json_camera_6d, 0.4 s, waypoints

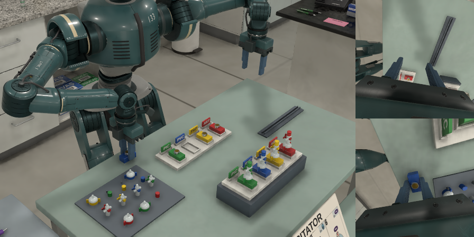R -161 112 1511, -1 84 54, 71 39 -58, 27. L 266 -178 1663, -2 84 54, 73 38 -57, 60. Base. Camera 946, 1 -84 -55
{"right": {"position": [-0.161, 0.112, 1.511], "rotation": [0.699, -0.376, 0.608, 0.715, 0.385, -0.584], "gripper": 0.027}, "left": {"position": [0.266, -0.178, 1.663], "rotation": [0.684, -0.383, 0.621, 0.730, 0.382, -0.567], "gripper": 0.060}, "base": [0.000, 0.000, 0.000]}

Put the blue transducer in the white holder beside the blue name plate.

{"right": {"position": [-0.157, 0.101, 1.505], "rotation": [0.721, -0.364, 0.590, 0.693, 0.397, -0.602], "gripper": 0.016}, "left": {"position": [0.266, -0.178, 1.663], "rotation": [0.684, -0.384, 0.621, 0.730, 0.382, -0.567], "gripper": 0.060}, "base": [0.000, 0.000, 0.000]}
